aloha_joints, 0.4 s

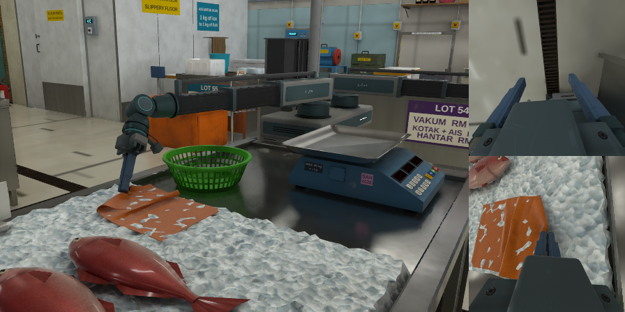R joints 101 204 197 32 -59 -11, -24 -1098 815, 35 -59 -73, -90 2 -44, 2. L joints 0 153 189 0 -90 0, 792 169 751, 0 0 -100, 0 -100 0, 80. Torso joints 500. Camera 776 -1746 1168, -56 79 -26, 81 58 1
[0.000, 0.153, 0.189, -0.001, -1.572, 0.000, 1.00, 1.769, 0.204, 0.197, 0.564, -1.030, -0.189, 0.02, 0.500]

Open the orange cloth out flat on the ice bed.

[0.000, 0.153, 0.189, -0.001, -1.572, 0.000, 1.00, 1.769, 0.204, 0.197, 0.563, -1.031, -0.189, 0.22, 0.500]
